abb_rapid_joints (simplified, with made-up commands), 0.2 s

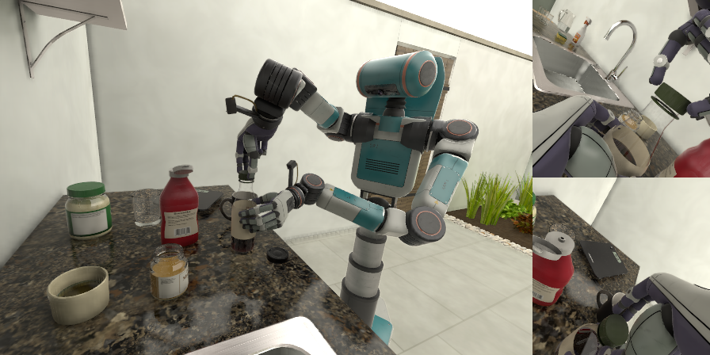R joints 115 10 -126 47 108 -115 146, 608 -204 209, 0 0 -100, -53 -85 0, 42, tips 16 17 122, 25 74 123, 7 74 123, -8 29 66, -17 30 58. L joints 47 -2 -65 87 -29 -64 147, 609 -204 106, 63 -74 -24, -76 -65 0, 55, tips 15 -11 123, 22 -82 123, 4 -81 123, -12 -81 120, -28 -78 107. Torso joints 421. Camera 1064 165 355, -80 -54 -26, -58 81 7
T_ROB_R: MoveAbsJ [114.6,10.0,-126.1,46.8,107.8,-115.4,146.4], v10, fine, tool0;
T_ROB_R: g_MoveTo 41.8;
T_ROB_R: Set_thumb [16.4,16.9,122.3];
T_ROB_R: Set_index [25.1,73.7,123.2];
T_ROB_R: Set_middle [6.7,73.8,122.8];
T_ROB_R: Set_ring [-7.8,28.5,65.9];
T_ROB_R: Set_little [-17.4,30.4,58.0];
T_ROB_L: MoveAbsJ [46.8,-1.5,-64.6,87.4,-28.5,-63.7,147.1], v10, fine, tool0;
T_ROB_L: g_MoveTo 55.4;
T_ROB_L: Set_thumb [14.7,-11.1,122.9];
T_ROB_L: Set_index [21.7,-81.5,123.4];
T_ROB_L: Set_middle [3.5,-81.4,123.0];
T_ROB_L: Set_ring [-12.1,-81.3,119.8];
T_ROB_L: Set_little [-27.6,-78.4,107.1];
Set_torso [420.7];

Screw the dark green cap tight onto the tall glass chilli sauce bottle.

T_ROB_R: MoveAbsJ [114.6,9.9,-126.1,46.8,107.8,-115.4,146.3], v10, fine, tool0;
T_ROB_R: g_MoveTo 47.0;
T_ROB_R: Set_thumb [15.6,16.3,122.3];
T_ROB_R: Set_index [24.2,77.8,123.1];
T_ROB_R: Set_middle [6.7,79.7,122.7];
T_ROB_R: Set_ring [-8.8,29.5,73.3];
T_ROB_R: Set_little [-17.4,30.9,65.6];
T_ROB_L: MoveAbsJ [46.8,-1.5,-64.6,87.3,-28.7,-63.6,147.2], v10, fine, tool0;
T_ROB_L: g_MoveTo 40.2;
T_ROB_L: Set_thumb [13.8,-43.9,113.8];
T_ROB_L: Set_index [20.8,-63.0,121.2];
T_ROB_L: Set_middle [4.4,-70.6,120.9];
T_ROB_L: Set_ring [-11.6,-74.7,119.4];
T_ROB_L: Set_little [-27.5,-78.4,107.4];
